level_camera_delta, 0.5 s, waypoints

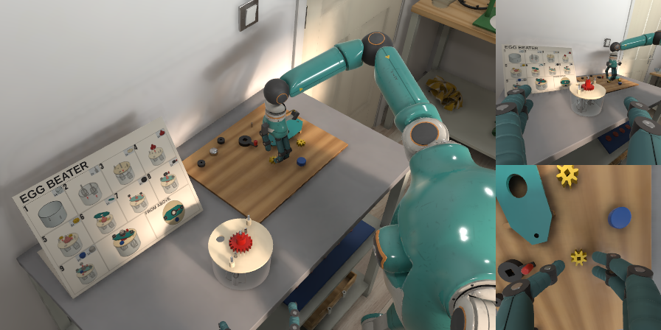R 79 1119 1138, 0 100 1, 59 0 -81, 38, tips 0 -28 146, 12 27 147, -12 27 146. L 23 972 504, -33 7 94, 94 0 33, 126, tips 0 75 145, 12 -74 147, -12 -74 147. Base. Camera 1170, 0 72 70, 100 0 0

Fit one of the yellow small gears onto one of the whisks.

R500521500499500501499t500501499i500500499m500500501 L500500500 B500500500
